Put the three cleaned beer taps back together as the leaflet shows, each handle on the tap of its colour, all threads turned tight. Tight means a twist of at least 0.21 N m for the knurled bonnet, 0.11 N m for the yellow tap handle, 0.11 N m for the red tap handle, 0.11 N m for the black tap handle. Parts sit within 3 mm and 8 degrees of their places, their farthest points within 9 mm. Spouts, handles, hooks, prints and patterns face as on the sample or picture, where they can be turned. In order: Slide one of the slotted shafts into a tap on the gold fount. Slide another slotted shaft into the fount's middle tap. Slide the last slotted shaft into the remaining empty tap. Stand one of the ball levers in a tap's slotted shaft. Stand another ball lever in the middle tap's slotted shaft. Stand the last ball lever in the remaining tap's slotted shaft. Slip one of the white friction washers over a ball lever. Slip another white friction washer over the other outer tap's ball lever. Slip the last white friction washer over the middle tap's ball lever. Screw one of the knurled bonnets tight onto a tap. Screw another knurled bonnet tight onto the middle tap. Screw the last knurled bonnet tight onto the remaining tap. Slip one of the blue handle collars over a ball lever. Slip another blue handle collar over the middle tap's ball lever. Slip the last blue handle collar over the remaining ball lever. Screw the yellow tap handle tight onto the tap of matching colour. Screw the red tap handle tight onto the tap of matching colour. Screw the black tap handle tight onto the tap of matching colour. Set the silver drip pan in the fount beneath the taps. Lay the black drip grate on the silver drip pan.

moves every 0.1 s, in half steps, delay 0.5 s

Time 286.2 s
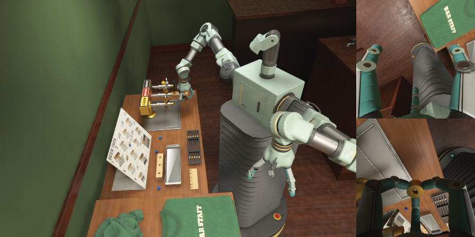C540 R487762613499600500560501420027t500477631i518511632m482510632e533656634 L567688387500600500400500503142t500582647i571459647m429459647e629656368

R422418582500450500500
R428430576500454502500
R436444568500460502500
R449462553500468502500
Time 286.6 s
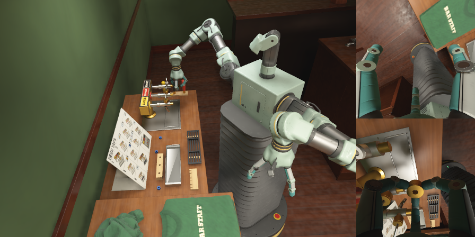C540 R474744627500600500582500443027t500477631i518511632m482510632e535649632 L567688387500600500400500503142t500582647i571459647m429459647e629656368

R463478539500478500500
R479488523500486500500
R492494510
R500496504
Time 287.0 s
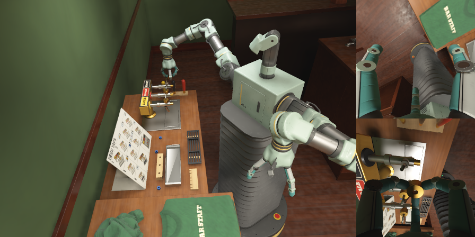C540 R463733638500600500593500463027t500477631i518511632m482510632e530649630 L567688387500600500400500503142t500582647i571459647m429459647e629656368

hold
hold
hold
Rm510496494
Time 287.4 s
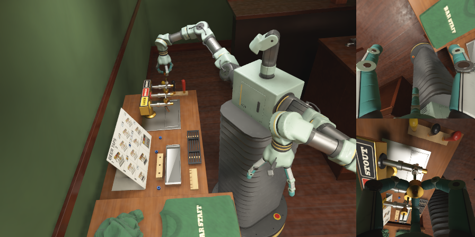C540 R456730644500600499597500475027t500477631i518511632m482510632e523652629 L567688387500600500400500503142t500582647i571459647m429459647e629656368

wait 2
R504498498
R504502498
R504508498
R504510498
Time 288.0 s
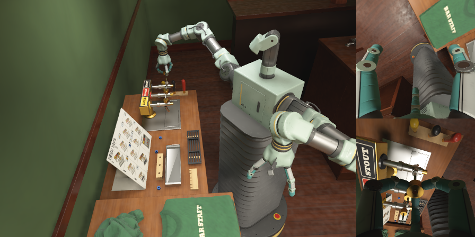C540 R456730645500600499597500476027t500477631i518511632m482510632e523652629 L567688387500600500400500503142t500582647i571459647m429459647e629656368

R504512498e500514504
R502512498
R502512496
R504512498
R504510498
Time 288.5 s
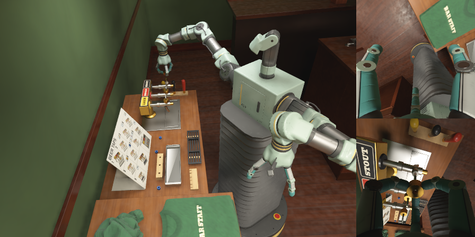C540 R456731644500600499597500476027t500477631i519511632m482511632e523652629 L567688387500600500400500503142t500582647i571459647m429459647e629656368

R504512498
R504510498
R504510498
R502508498
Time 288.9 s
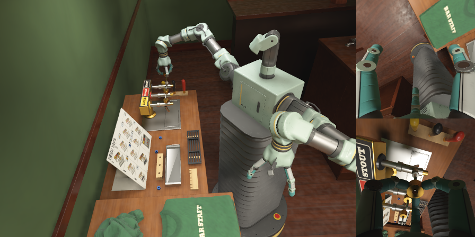C540 R456733644500600499597500476027t500477631i519511632m482511632e523654630 L567688387500600500400500503142t500582647i571459647m429459647e629656368

R502508498
R502508500
R504508500
R504508500
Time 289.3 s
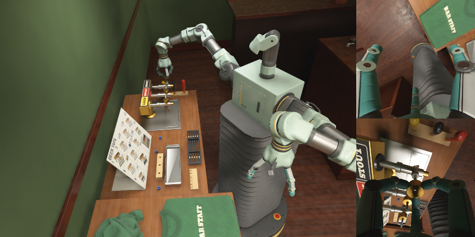C540 R456736644500600499597500476027t500477631i519511632m482511632e522655630 L567688387500600500400500503142t500582647i571459647m429459647e629656368

hold
hold
hold
hold
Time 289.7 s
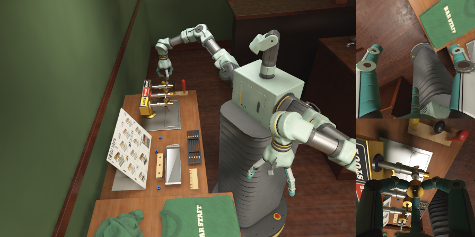C540 R456738644500600499597500476027t500477631i519511632m482511632e522656630 L567688387500600500400500503142t500582647i571459647m429459647e629656368

R502512498
R502528498502500500500
R500542498
R500542500
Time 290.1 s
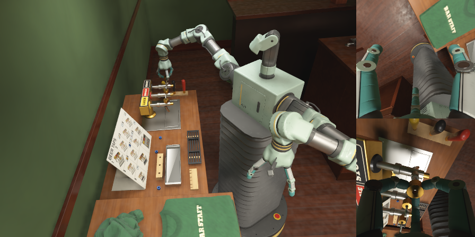C540 R456739644500600499597500476027t500477631i519511632m482511632e522657630 L567688387500600500400500503142t500582647i571459647m429459647e629656368

R500536500
R502526500
R504518500
R504514500
hold
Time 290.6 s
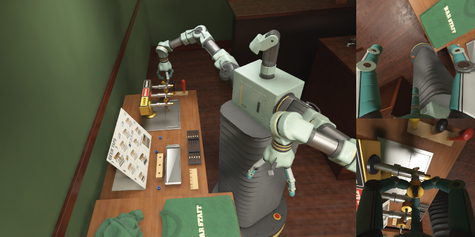C540 R456743644500600500597500476027t500477631i519511632m482511632e521658630 L567688387500600500400500503142t500582647i571459647m429459647e629656368

hold
hold
R502500496500532500500t500508496i489494494m510495494
R502500496500566500500t500509495i488493493m512494493
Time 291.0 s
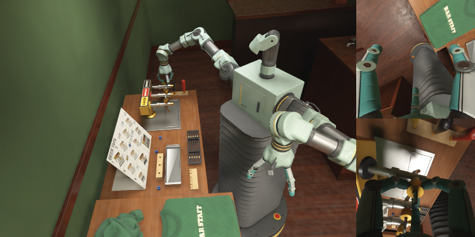C540 R456748644500600500597500476027t500477631i518511631m482511632e519661630 L567688387500600500400500503142t500582647i571459647m429459647e629656368

R502500496500604500500m512493493
R502500496500626500500i487493492e498504500
R502500498500640500500
R502500498498644500500
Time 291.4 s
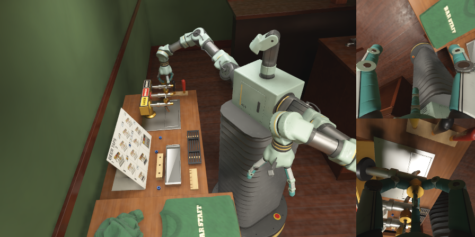C540 R456750644500600500597500476027t500477631i519511632m482511631e519661630 L567688387500600500400500503142t500582647i571459647m429459647e629656368

R502500498498646500500
R502500498500648500500
R502500498500648500500
R502500498500648500500e496506500
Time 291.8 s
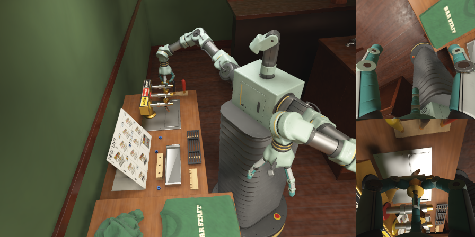C540 R456750644500600501569501428027t500477631i519511631m483511631e519661630 L567688387500600500400500503142t500582647i571459647m429459647e629656368

R502500498498648500500
R502500498498648502500
R502500498498648500500
R504500498500646500500
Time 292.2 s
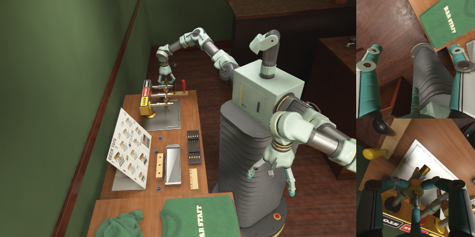C540 R456750644500600500496500400027t500477631i519511631m482511631e518661630 L567688387500600500400500503142t500582647i571459647m429459647e629656368

R504500498500636500500
R504500498500618500500
R504500498498582500500
hold
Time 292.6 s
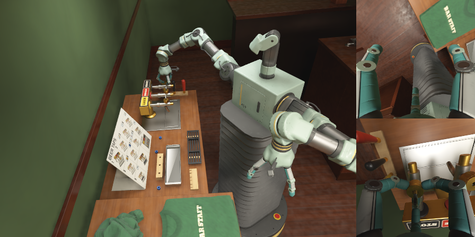C540 R456750644500600500431500427027t500477631i519511631m482511631e518661630 L567688387500600500400500503142t500582647i571459647m429459647e629656368

hold
R502500498500506500500
hold
hold
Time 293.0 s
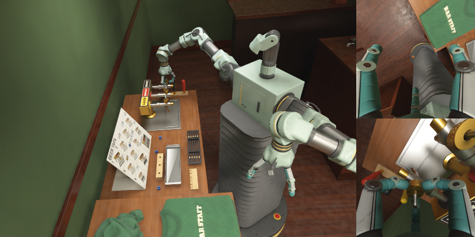C540 R456750644500600500400500495027t500477631i518511631m482511631e518660629 L567688387500600500400500503142t500582647i571459647m429459647e629656368

hold
R502496500
hold
hold
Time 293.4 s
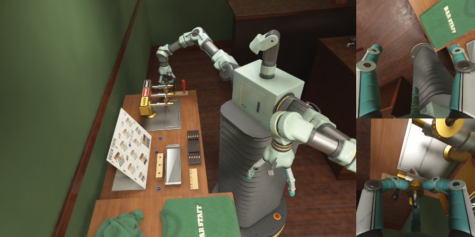C540 R456750644500600500401500514027t500477631i518511631m482511631e518660629 L567688387500600500400500503142t500582647i571459647m429459647e629656368

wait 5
Rt500507496i491495495m508495495
Rt500502499i497498499m503498499
Rt500499500i501500500m499500500
Rt500498500i502501500m498501500
Rt500497500i503502500m497502500
Rt500496500i503502500m497502500
hold
Rt500499500i502501500m498501500
Rm498501500
Rt500500501
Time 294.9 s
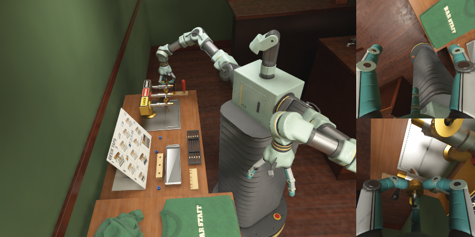C540 R456750644500600500401500514031t500475632i520512632m480511632e517660629 L567688387500600500400500503142t500582647i571459647m429459647e629656368

R504498498500492500500
R504500498500464500500i501500501
R504502498500430500500
R504500498500396500500
R502498498500372500500
R502496498500358500500
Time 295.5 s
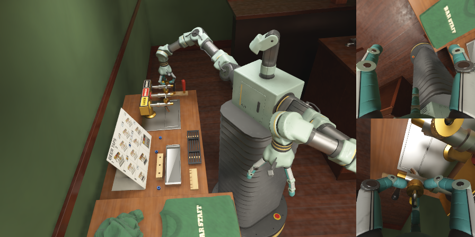C540 R456750644500600500401500514038t500472632i523513632m477514632e517660629 L567688387500600500400500503142t500582647i571459647m429459647e629656368

R502496498500352500500
R502496498500352500500e504506502
R504496498500352500500
R504496500500352500500
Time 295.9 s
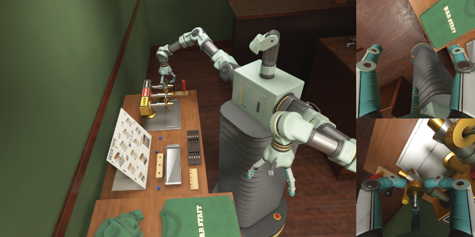C540 R456750644500600500401500484039t500472633i524514633m476514632e517660629 L567688387500600500400500503142t500582647i571459647m429459647e629656368

R504496500500350500500
R502496500502350500500
R502498500502350500500
R502498498502352500500e500506502
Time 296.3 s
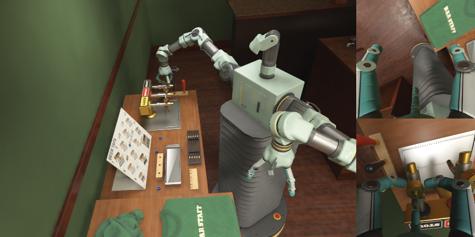C540 R456750644500600500452500412039t500472633i524514633m476514632e518661629 L567688387500600500400500503142t500582647i571459647m429459647e629656368

R504496500500352500500
R504496498500352500500
R504496500500350500500
R504496500500350500500
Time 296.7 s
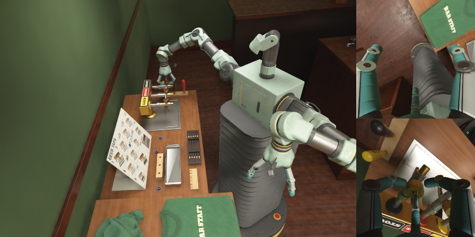C540 R456750644500600500522500403039t500472633i524514633m476514632e518661629 L567688387500600500400500503142t500582647i571459647m429459647e629656368

R502496500502350500500e502504502
R502496500502350500500
R502496498500352500500
R504496498500352498500
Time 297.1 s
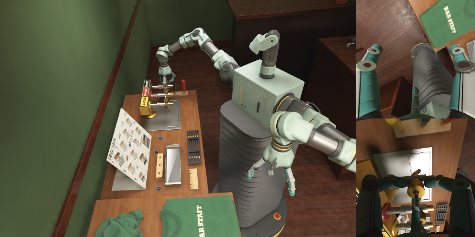C540 R456750644500600500592500460039t500472633i524514633m476514632e518661630 L567688387500600500400500503142t500582647i571459647m429459647e629656368

R504496498500352498500
R504496498500350500500e502504502
R502496498500350500500
R502496500500350500500
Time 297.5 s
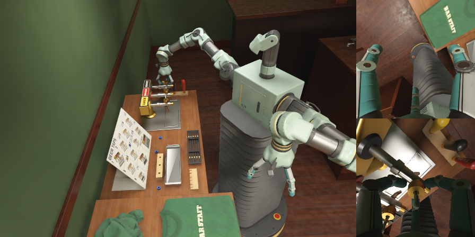C540 R456750644500600501595500532039t500472633i524514633m476514632e519661630 L567688387500600500400500503142t500582647i571459647m429459647e629656368

R504498500500352500500
R504498500500360500500
R504498500500378500500
R502496500500416500500
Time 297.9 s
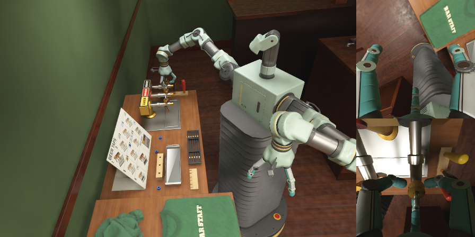C540 R456750644500600500541500591039t500472633i524514633m476514632e519661630 L567688387500600500400500503142t500582647i571459647m429459647e629656368

hold
hold
Rt500506500i495498500m504498501
hold
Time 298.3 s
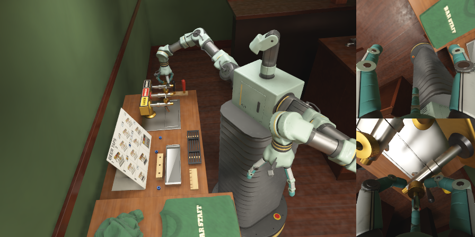C540 R456750644499600500453500588039t500472633i524514633m476514632e519662630 L567688387500600500400500503142t500582647i571459647m429459647e629656368

Ri495498500
Rt500503500i495497500m500500499
Rt500499500i495497500m499500499
Rt500500499i497498498m505497498
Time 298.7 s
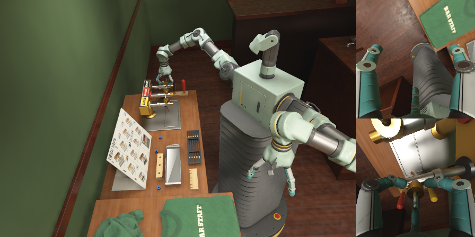C540 R456750644499600500431500572039t500472633i524514633m476514632e519662630 L567688387500600500400500503142t500582647i571459647m429459647e629656368

Rt500503497i493496495m510494495
Rt500505497i493495494
R504496498500506500500t500504498i493496496
R504496498500536500500t500504498i492496495m509495495e502506502
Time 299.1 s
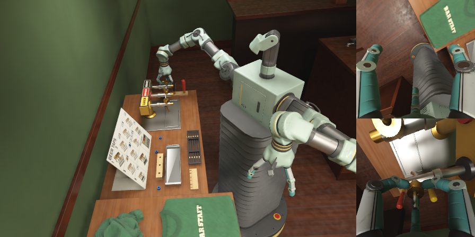C540 R456750644499600500430500572030t500478633i519511633m478513633e519662630 L567688387500600500400500503142t500582647i571459647m429459647e629656368

R504496498500570500500t500505497i491495494m511494494
R504496498500606502500t500506497i489495493m512493493
R504496498500630502500t500507496i487494492m513492492
R504496496500644502500t500508496i486494491m513491491
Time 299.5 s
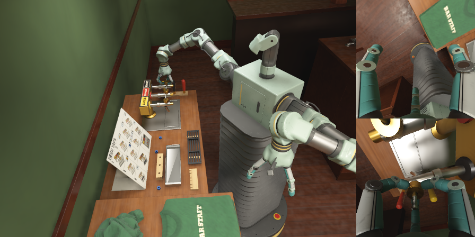C540 R456750644499600500430500572028t500478632i518510632m480511632e519662630 L567688387500600500400500503142t500582647i571459647m429459647e629656368

R504496496500648500500
R504496496500650500500e498500498
R504496496500650500500
R504496496500650502500i485494491
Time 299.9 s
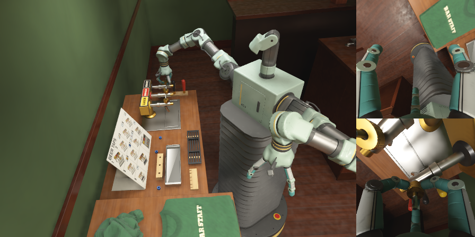C540 R456750644499600500472500596027t500479631i518509632m481512632e519662630 L567688387500600500400500503142t500582647i571459647m429459647e629656368

R504496496500652502500e498502500
R504496496500652502500
R504496494500652500500
R504496494500650500500
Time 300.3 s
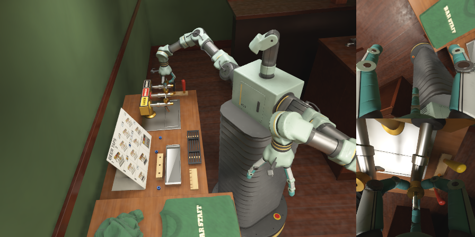C540 R456750644500600500551500586027t500479631i519509632m482512632e519661630 L567688387500600500400500503142t500582647i571459647m429459647e629657368

R502496494500650500500i484495491m511490492
R502496494500650502500e498504500
R502496494500652502500
R502496494498652502500
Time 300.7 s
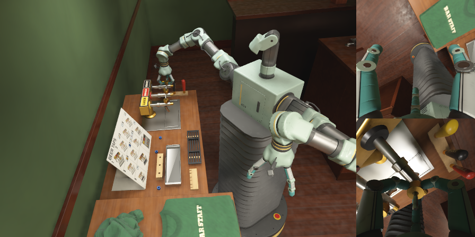C540 R456750644500600501596500529027t500479631i519509632m482512632e519661630 L567688387500600500400500503142t500582647i571459647m429459647e629657368

R502496496498650502500
R500496496498650500500
R500496496500650500500i485497491
R500496496500652500500e498506500
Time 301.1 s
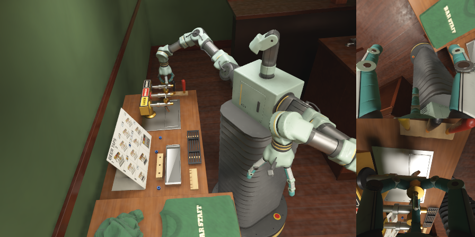C540 R456750644500600501586500449027t500478632i519509632m482512632e518661630 L567688387500600500400500503142t500582647i571459647m429459647e629657368

R500496496500652502500
R500496498500650502500
R500496498500650502500
R500496498500650502500
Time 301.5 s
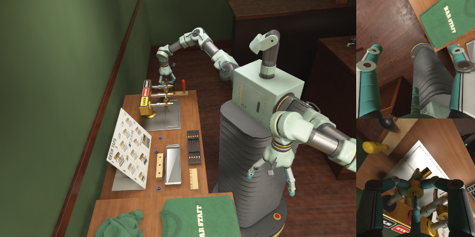C540 R456750644500600500520500402027t500478632i518509632m481511632e518661630 L567688387500600500400500503142t500582647i571459647m429459647e629657368

R502496498500648502500
R502496498498642502500
R502496498498626502500
R502496498498586502500
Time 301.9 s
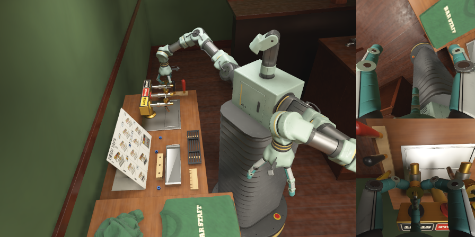C540 R456750644500600500441500419027t500478632i518509632m481511632e518661629 L567688387500600500400500503142t500582647i571459647m429459647e629657368

R502496498500546500500
hold
hold
Ri487495492m513490491
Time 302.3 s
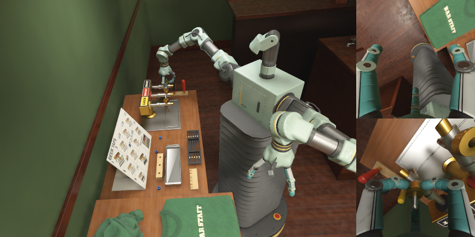C540 R456750644500600500401500487027t500478632i517510632m480511632e517660629 L567688387500600500400500503142t500582647i571459647m429459647e629656368

Rm513491491
Rt500504498i494498497m507495497
Rt500499500i500500501m501500500
Rt500498500i501501500m499501500
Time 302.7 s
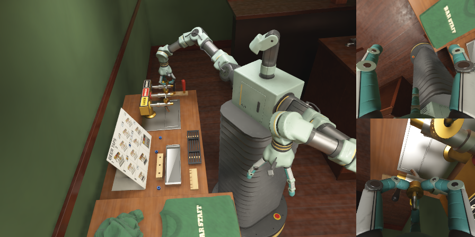C540 R456751644500600500401500516027t500478632i517510632m480511632e517659629 L567688387500600500400500503142t500582647i571459647m429459647e629657368

Rt500497500i502502500m498501500
R504496500t500496500i503502499m497502499
hold
Ri503501500m498502500
Ri503502500m499501500
Ri503502500
hold
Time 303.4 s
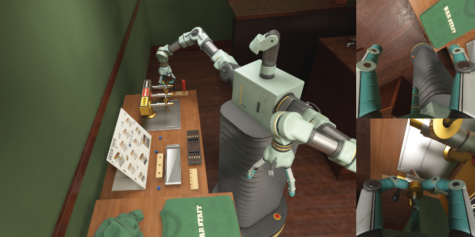C540 R456750644500600500401500516032t500475632i519511632m478512633e517659629 L567688387500600500400500503142t500582647i571459647m429459647e629657368

R502498500500480502500
R502498500500448502500e504508504
R504496500500410500500
R504496498500382500500
R502496498500364500500
R502498498500356500500
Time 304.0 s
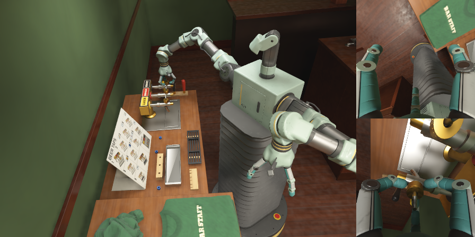C540 R456750644500600500401500516039t500472632i524514632m475514632e517659629 L567688387500600500400500503142t500582647i571459647m429459647e629656368

R502498500500352500500
R502496500500350500500e502508502
R502496500500350500500
R504496500500350500500
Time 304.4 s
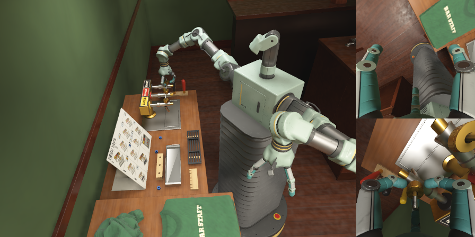C540 R456750644500600500403500476040t500472632i524514632m475514632e518660629 L567688387500600500400500503142t500582647i571459647m429459647e629657368

R504496500500352500500
R504496500500352500500
R502496498500352500500
R502498498500350500500e502508502
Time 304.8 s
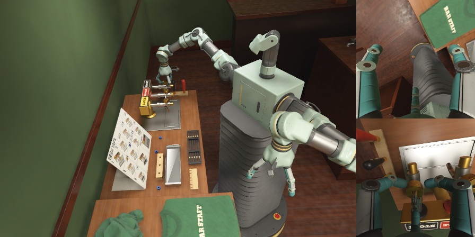C540 R456750644500600499450499413040t500472632i524514632m475514632e518661629 L567688387500600500400500503142t500582647i571459647m429459647e629656368

R502498498500350500500
R504498500500350500500
R504496500500352500500
R502496500500352502500
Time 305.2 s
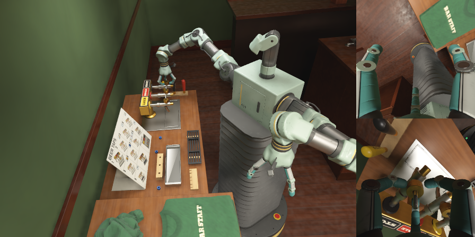C540 R456750644501600499540499409040t500472632i524514632m475514632e518661629 L567688387500600500400500503142t500582647i571459647m429459647e629657368

R502496500500352502500
R502496500500350500500
R504496500500350500500e502504502
R504496500500350500500
